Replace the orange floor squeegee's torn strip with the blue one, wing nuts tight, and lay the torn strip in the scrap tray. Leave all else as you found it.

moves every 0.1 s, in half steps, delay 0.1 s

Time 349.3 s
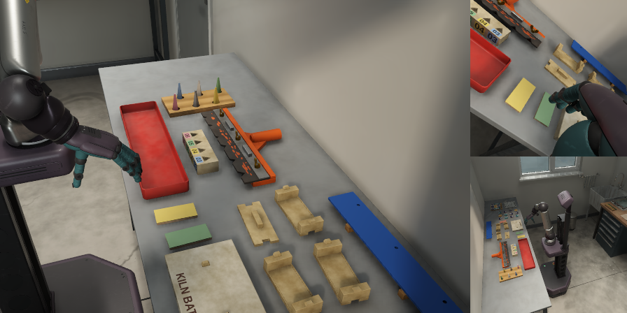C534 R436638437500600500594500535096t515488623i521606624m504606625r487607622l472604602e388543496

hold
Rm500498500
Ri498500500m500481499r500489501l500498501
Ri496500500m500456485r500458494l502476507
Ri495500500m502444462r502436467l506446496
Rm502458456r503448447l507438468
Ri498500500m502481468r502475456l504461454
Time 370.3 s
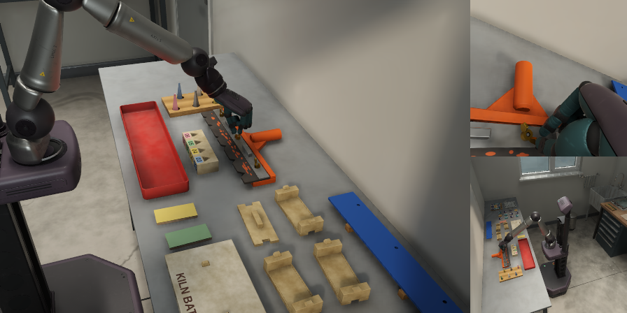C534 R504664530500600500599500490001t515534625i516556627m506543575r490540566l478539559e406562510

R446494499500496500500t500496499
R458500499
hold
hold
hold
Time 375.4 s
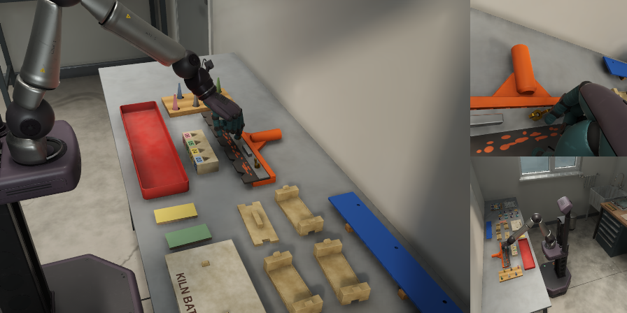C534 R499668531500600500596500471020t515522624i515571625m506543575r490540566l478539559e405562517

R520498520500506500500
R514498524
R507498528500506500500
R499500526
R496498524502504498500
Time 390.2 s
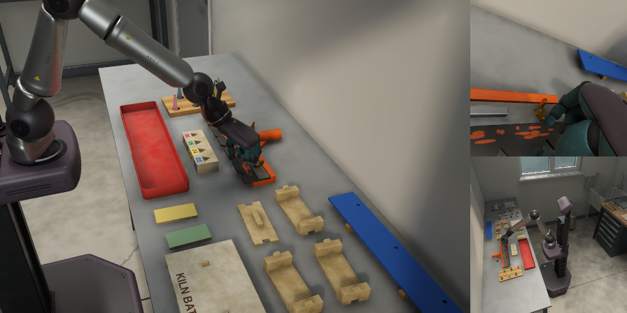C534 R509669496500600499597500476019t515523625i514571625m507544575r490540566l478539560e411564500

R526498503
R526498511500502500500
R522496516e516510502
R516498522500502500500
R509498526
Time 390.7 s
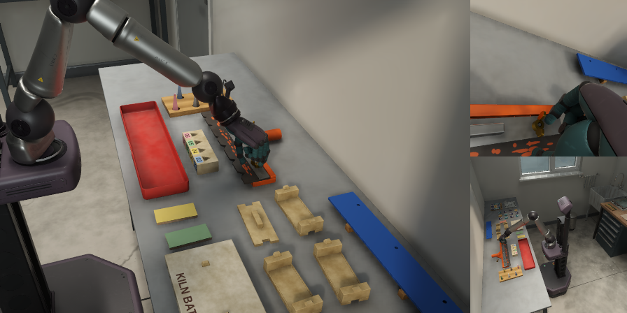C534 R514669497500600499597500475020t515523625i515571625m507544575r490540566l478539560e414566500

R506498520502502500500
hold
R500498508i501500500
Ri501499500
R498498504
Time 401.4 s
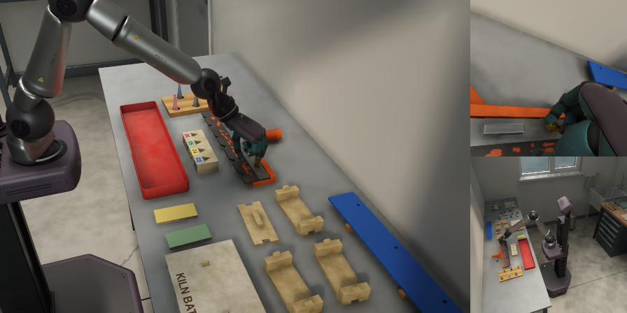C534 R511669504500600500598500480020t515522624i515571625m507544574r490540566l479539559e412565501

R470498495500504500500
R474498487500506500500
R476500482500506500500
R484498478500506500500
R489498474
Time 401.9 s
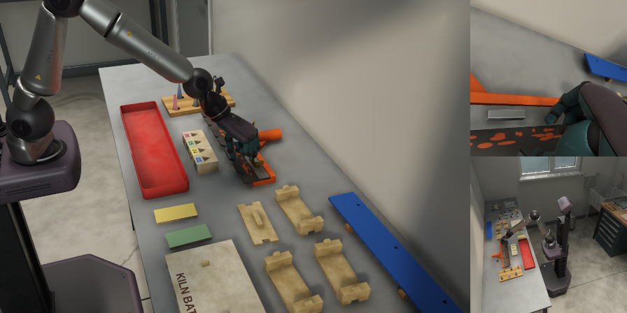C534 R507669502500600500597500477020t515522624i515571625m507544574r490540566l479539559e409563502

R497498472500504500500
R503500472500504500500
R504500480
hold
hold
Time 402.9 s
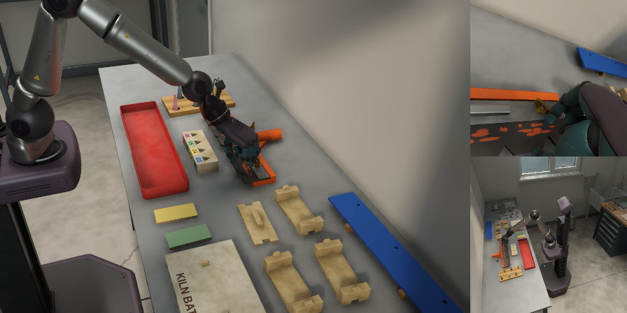C534 R508669497499600500597501474020t515522624i515571625m507544574r490540566l479539559e410564501

R526498493
R528498501500506500500
R526498507
R524498514500506498500
R520498518
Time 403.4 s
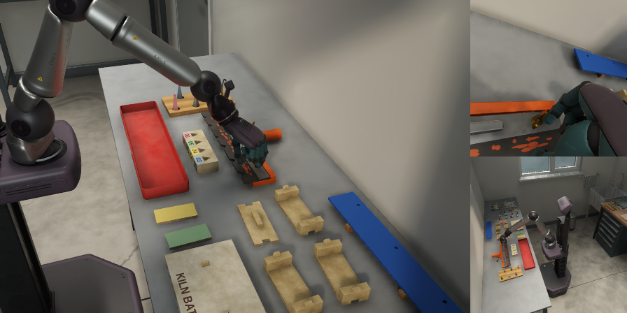C534 R513669497499600500596501471020t515522624i515571625m507544574r490540566l479539559e413565501

R514498524500506500500
R507498528
R499498528500506500500
R493498526
R500498508
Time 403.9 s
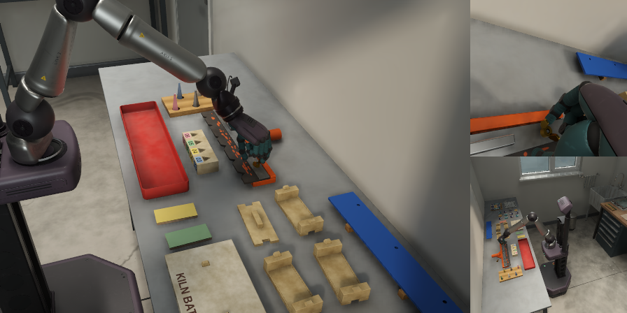C534 R515669502500600500594501467020t515522624i515571625m507544574r490540566l479539559e415566506

R510498486t500505500i500496500
R513498462
R509500450i500496500
R503500456t500501500i500499500
Rt500505499i500495499m500500499r500500499l500500499
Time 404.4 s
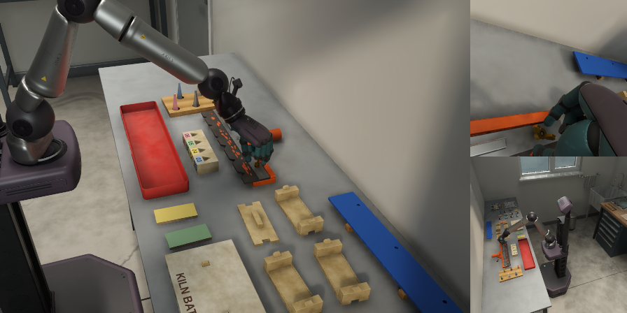C534 R516669496499600500594501467014t515527624i515567625m507544574r490540566l479539559e416567503

Rt500501500i500499500m499500500r500501500l500499500
Rt501505499i501495499m500500499r500500499l500500499
Rt500502501i500498501m500500501r500500501l500500501
R498498498t500503501
Rt500502501i500498501
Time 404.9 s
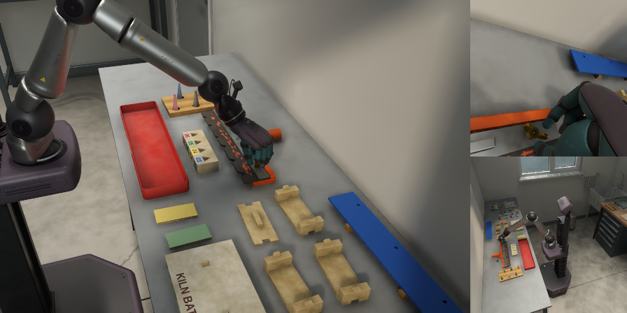C534 R516669495500600500594500467007t515531624i516564625m506543574r490540566l478539559e416567502

Rt500505500i500495500
Rt500506500i500494500
Rt499506500i500494500
Rt500505500i501494500
Rt500505500i501493500
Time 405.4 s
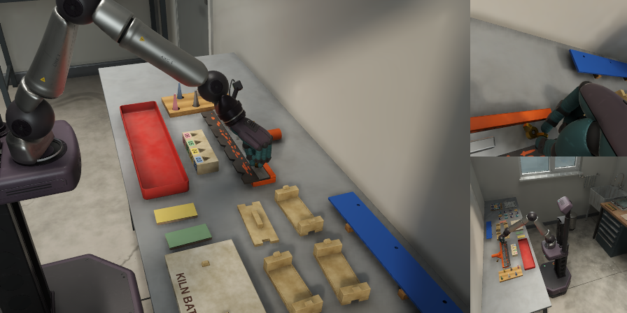C534 R516669495500600500594500467000t515538625i516556626m506544574r490540566l478539560e416567502

Rt500503499i500496499
Rt501507497i501493497m500500499r500500499l501500499
Rt501511496i502490496m500500497r500500497l501500497
Rt501512495i502489495
R500500500500488500500i502489496m500500497r500500497l501500497
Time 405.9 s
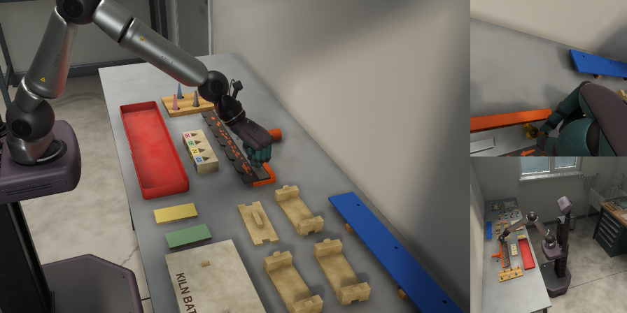C534 R516669495500600500594500467000t515540624i517554625m506544572r490540564l479539558e416567502

R502500498500474500500t501511496m500500497r500500497l501500497
R502500498500462500500m500500497r500500497
R502496498500460500500m500500497r500500497l500500498
R502490500500468498500m500500497r500500497l500500498
R500482500
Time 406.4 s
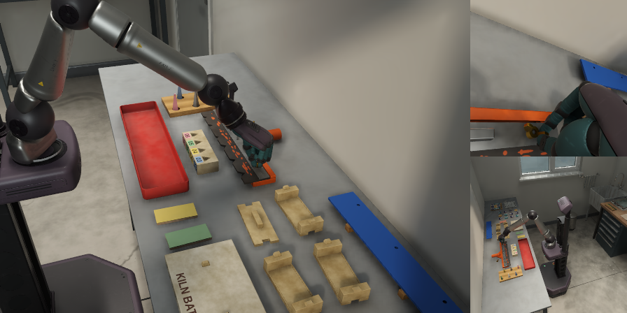C534 R517669495499600500599501486000t515540624i517554626m507544568r490540560l479539554e416568493

R500476500m500500497r500501497l500501498
R498476500
R498482498m500500497
hold
R498494500m500501498r499501499l500501499
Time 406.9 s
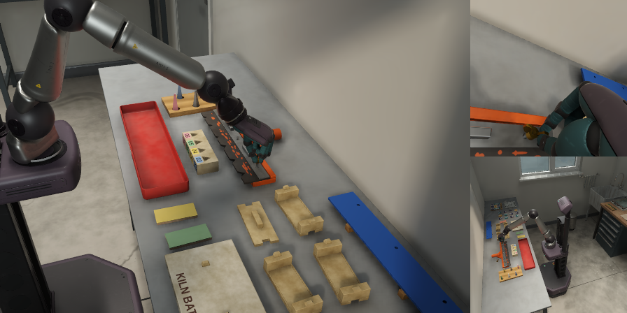C534 R517665495500600500600500490000t515540624i517554626m507544564r490541557l479540552e414567490

hold
hold
Rt502510497r500502499l500501499
R502498500
R516492506500506500500
R534488515500512500500e524512516
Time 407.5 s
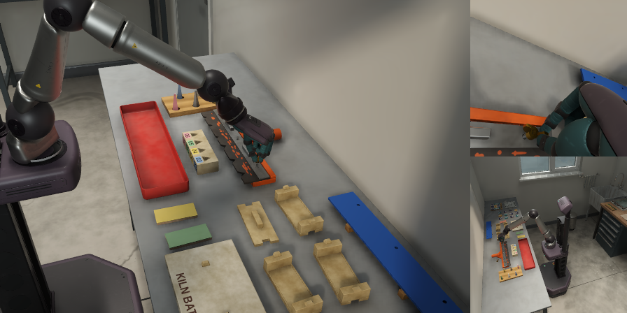C534 R517665495500600500600500490000t515540624i517554625m507545563r490543556l478542551e414567491

R562488525500520500500
R585494534500526500500
R605498542500530500500
R617502548500534500500
R619506550500534500500
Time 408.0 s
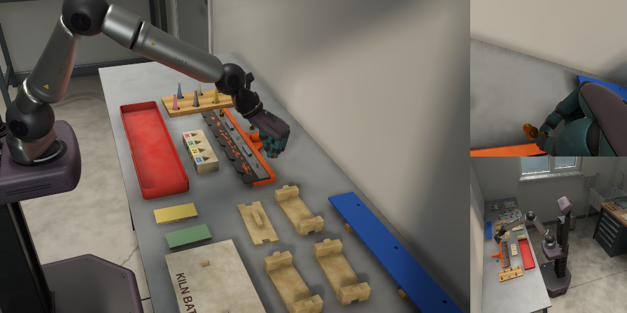C534 R532664500499600500597501476000t515540624i517554625m507545563r490543556l478542550e426575499

R611514548500534498500
R585530538498530498500
R556546525498526498500
R528550513498520498500
R512546504500514498500
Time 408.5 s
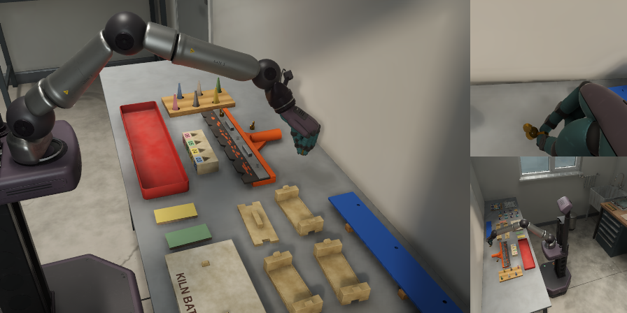C534 R550669508499600500590501456000t515540624i517554625m507545563r490543556l478542550e440590509

R502536500500510498500
R500526500500508500500t501508497i501492497
R498518500t500503499i500497499
Rt500499500i500501500
Rt500497500i500503500
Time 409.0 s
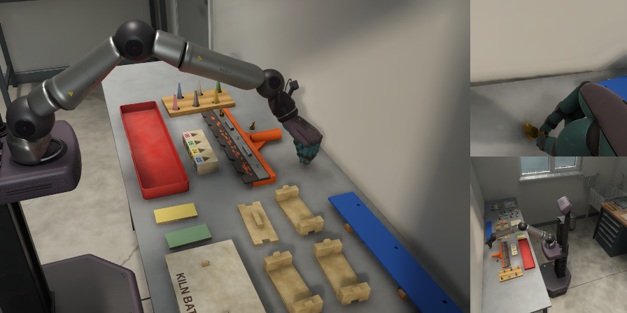C534 R551675508500600500587500450000t515539624i516555626m507545563r490543556l478542550e442593512

Rt500495500i500505500
Rt500492500i499508500m500499505r500498504l500498504
Rt500494500i499506500m500499504r500499504l500499503
Ri499503500m500499508r500498507l501498506
Rm500500504r500500504l500499502
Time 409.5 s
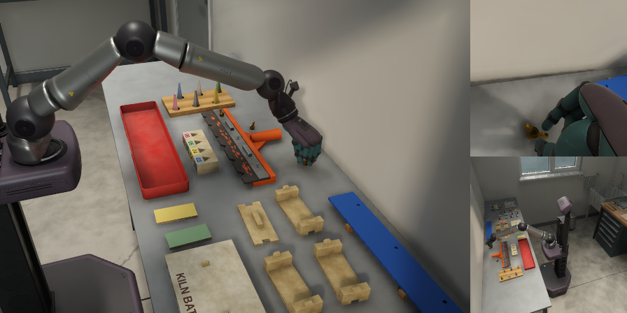C534 R551676508499600500587500450006t515532624i516562626m507544567r490542559l478541553e442593512

Rm500501504r500500504l501498503
Rm500500502r500500502l501499503
Rm500500502r500500502l501500504
Rm499500502r500500502l500500502
Rm499500502r500499501l500500501
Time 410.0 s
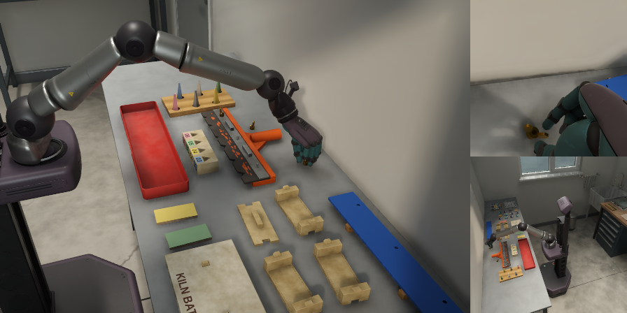C534 R551676508499600500587500450007t515531624i515563626m507544572r490541564l479539559e442593512

Rr500499501
R498494500t500494500i500506500
R498472500t500491500i500509500m500500501
R494448502500498500500
R476428518500492498500
R451426535500488500500
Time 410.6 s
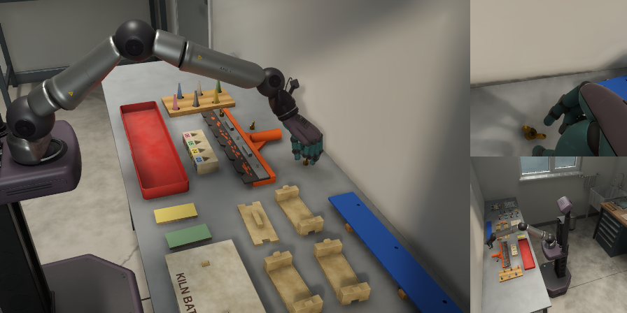C534 R551671509500600500587500451019t515523624i516571626m506544574r490540566l479539559e440590511

R425446558500484500500
R406468576500482500500e430426515
R394486584500480500500
R390494590502480500500
R388498590500480500500
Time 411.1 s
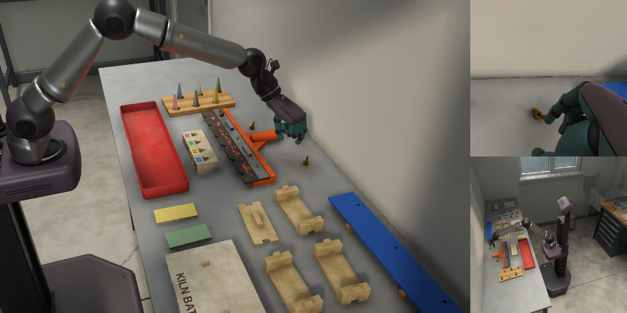C534 R536663521500600500592500461020t515522624i515571626m506544574r490540566l479539559e427576514

R386500590500482500500
R386500590500482502500
R386498590500482502500
R388498588502480502500
R386498588500480500500
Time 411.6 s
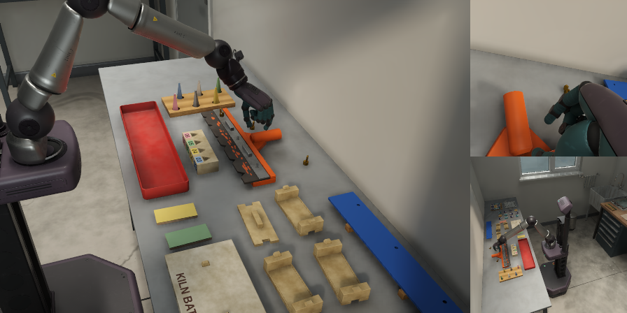C534 R514663539500600500596500472020t515522624i515571626m506544574r490540566l479539559e412566520

R386498588500480500500
R388500590500482500500
R390500588500482502500
R396500582502482502500
R411502568500484502500e462486499
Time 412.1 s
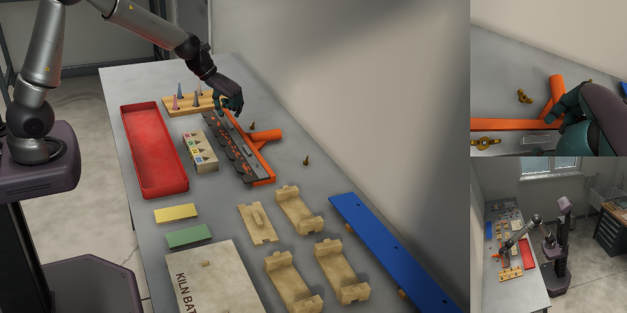C534 R493663556500600500599500485020t515522624i515571626m506544574r490540566l479539559e400561523

R429506553500488500500
R455508533500492500500
hold
hold
hold
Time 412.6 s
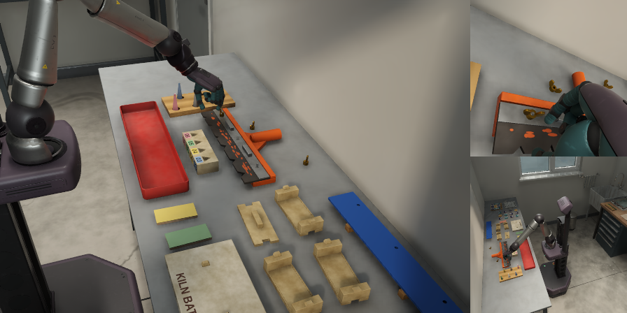C534 R482664565500600500600500491020t515522624i515571626m506544574r490540566l479539559e396560523

hold
R498498498
R498500498
R500508498
R500518498
R500528496
R502530496
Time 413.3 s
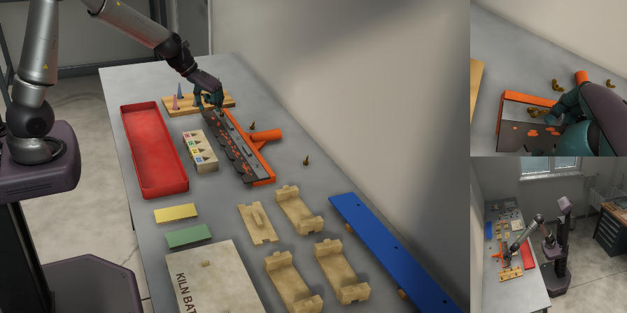C534 R482666565500600500600500492020t515522624i515571626m506544574r490540566l479539559e397561524

R506522496500502500500
R512512494
R520504496
R524500498502502500500
R526500505
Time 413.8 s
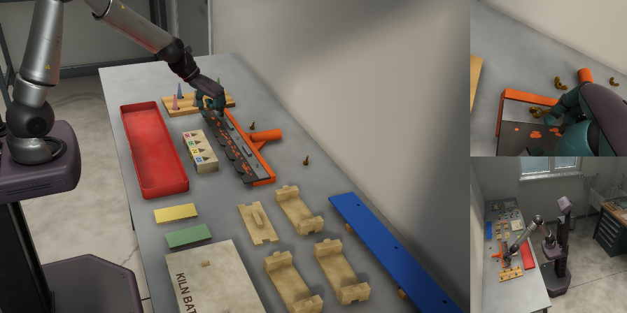C534 R485669565500600500600500491019t515522624i516569625m506544574r490540566l479539559e400562526

R526500511500504500500i499503500
R522498516i499504500
R516498524i499504500
R507498528500502500500i499504500
R501498530
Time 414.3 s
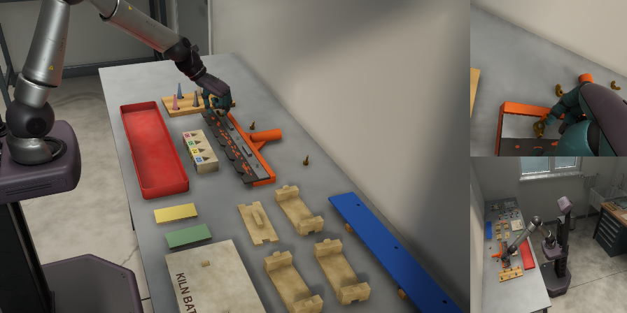C534 R489669568500600500599500489020t515522624i515571625m506544574r490540566l479539559e403564528

R493498528502502500500
R485498528502502500500i500501501
R478498522i501499501
R474498515500502500500
R470498507500502500500i501495500
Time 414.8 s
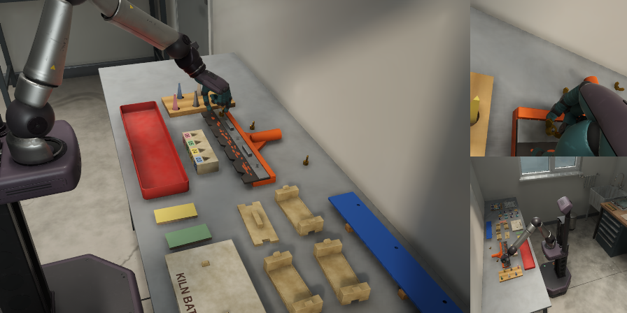C534 R487669573500600500599500487023t515522624i514577626m506544574r490540566l479539559e402564530

R468498501500502500500i501494499
R470498491500502500500i501493499
R472498485500502500500i501492499
R478498478i501493499
R483498472500504500500i500493499
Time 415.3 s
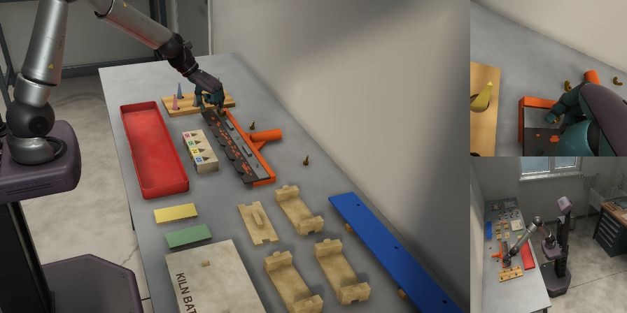C534 R482669573500600500599500486021t515522624i515573626m506544574r490540566l479539559e400563530

R491498468
R499498466
R509498468500502500500i499500500
R515500472500502500500i499503500
R520500478500504500500i499505500
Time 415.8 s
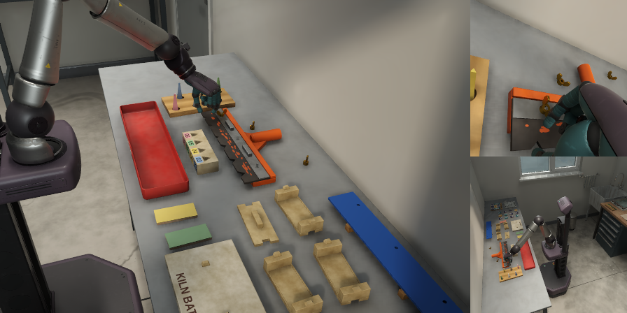C534 R481669567500600500599500484017t515522624i516565624m506544574r490540566l479539559e398562527

R524500484i499506501
R528500491i499507501
R530500499500502500500i499508501
R528500507i499508501
R524498512500502500500i499508501
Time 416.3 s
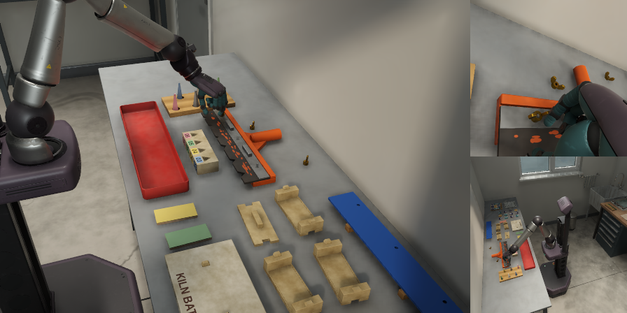C534 R486669566500600500598500483019t515522624i515570625m506544574r490540566l479539559e401563528

R518498520502502500500i499506501
R512498524
R505498528502502500500
R497498530500502500500i500501500
R491498528500502500500
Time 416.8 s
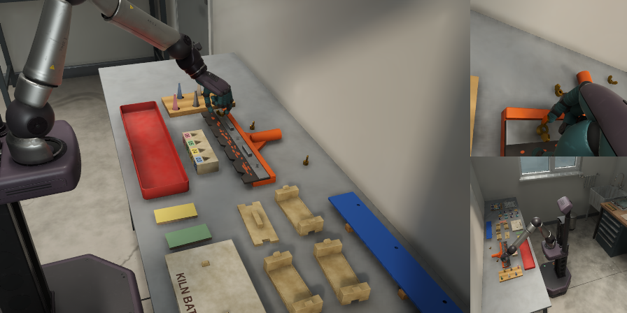C534 R489669570500600500598500481022t515522624i514576626m506544574r490540566l479539559e403565531

R483498526500502500500i501498500
R478498518500502500500i501496500
R472498513500502500500i501495500
R470498503i501494499
R470498497500502500500i501493499
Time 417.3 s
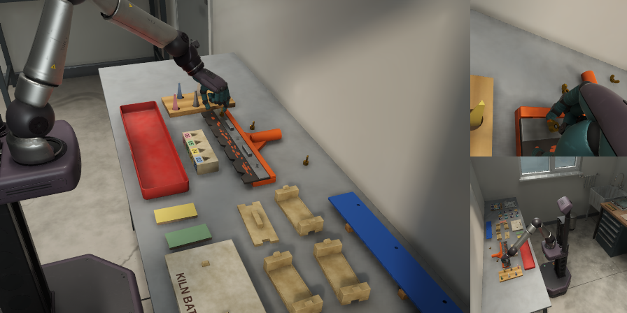C534 R486669574500600500598500480023t515522624i514576626m506544574r490540566l479539559e402565532

R470498489500502500500i501492499
R474498481500504500500i501493499
R478498476i500493499
R487498472
R495498468500504500500
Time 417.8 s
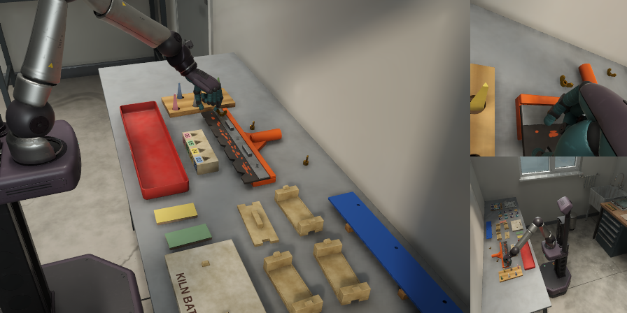C534 R480669572500600500598500478018t515522624i516567625m506544574r490540566l479539559e398563531

R503498466i499500500
R511500468i499503501
R517500474500502500500i499505501
R522498482i499505501
R526498489500502500500i500503500e518506494
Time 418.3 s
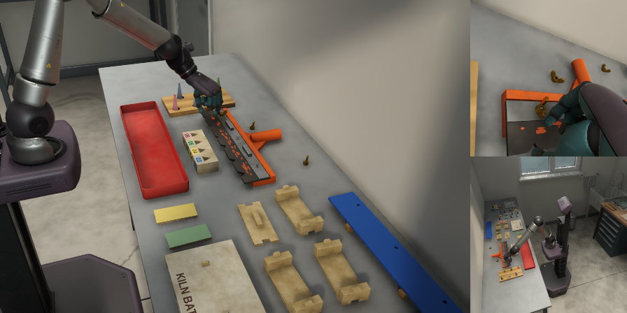C534 R483669566500600500597500476019t515522624i515569625m506544574r490540566l479539559e398562529

R526498495i500502500
R528498501500504500500
R526498509
R522498516
R516498520502502500500
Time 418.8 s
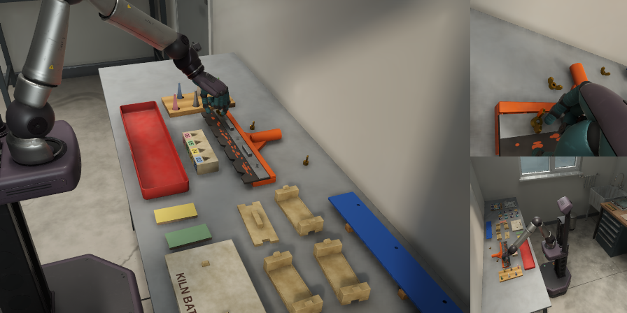C534 R488669567500600500597500475020t515522624i515571625m506544574r490540566l479539559e402564530

R510498524
R506498520502502500500
hold
hold
hold
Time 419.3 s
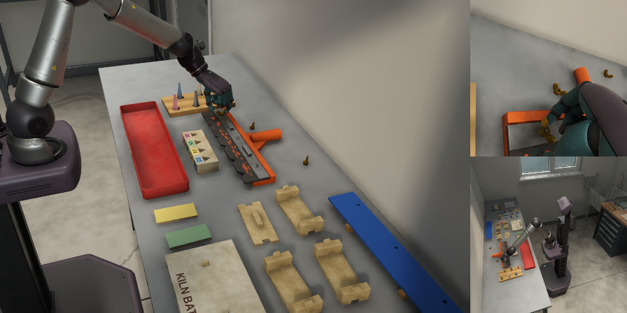C534 R489669570499600500596501473020t515522624i515572625m506544574r490540566l479539559e404566532

hold
hold
R498498500
R496498508
R492498516i501498500
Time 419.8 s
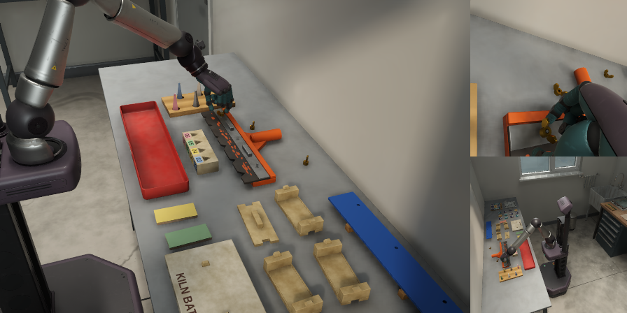C534 R489669571499600500596501473020t515522624i515572625m506544574r490540566l479539559e404566532

R486498520500502500500
R482498522
R476498518i501497500
R472498509500502500500
R468498501i500495499
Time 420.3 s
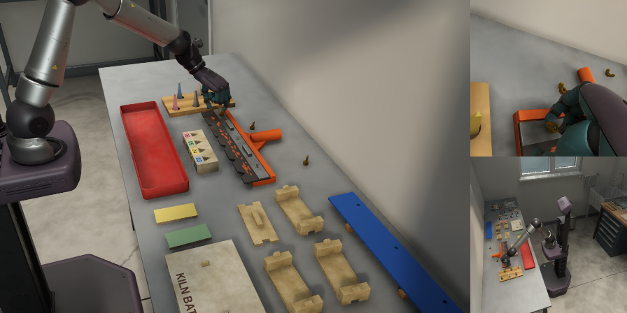C534 R486668574500600500596501472021t515522624i516574626m506544574r490540566l479539559e402566533

R468498493500502500500
R472498485500502500500i500494499
R476498480500504500500
R483500474
R489500472i499498500
